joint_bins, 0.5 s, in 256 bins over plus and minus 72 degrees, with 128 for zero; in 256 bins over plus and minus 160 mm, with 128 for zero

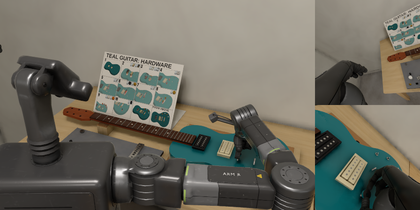R joints 90 102 -84 112 73 -67 37, 362 -536 72, -15 4 -99, 90 -40 -15, 8, tips 18 31 107, 19 62 108, 7 45 63, -10 43 55, -22 42 50. L joints 136 51 -67 95 95 -115 46, 388 268 461, 1 -1 -100, -100 0 -1, 96, tips 15 12 123, 21 -106 124, 4 -106 125, -13 -107 122, -28 -104 102. Torso joints 233. Base. Camera -529 -263 817, 86 2 -51, 1 -100 -2

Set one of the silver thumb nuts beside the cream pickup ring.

127 128 127 128 127 130 129 0 128 128 128 128 128 128 128 128 128 128 128 128 128 128 128 128 128 128 128 128 128 128 255 128 128 128 128 128 128 128 128 128 128 128 128 128 128 128 128 128 128 128
